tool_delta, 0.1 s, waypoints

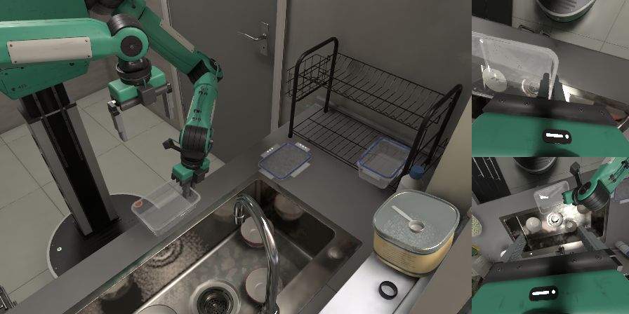R -214 531 682, 0 100 0, 76 0 64, 110. L -168 885 785, -19 98 -10, 65 20 73, 7. Camera 963, -1 68 73, 100 2 0

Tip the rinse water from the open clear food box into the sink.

R500501500500500500500 L499500514495492507493
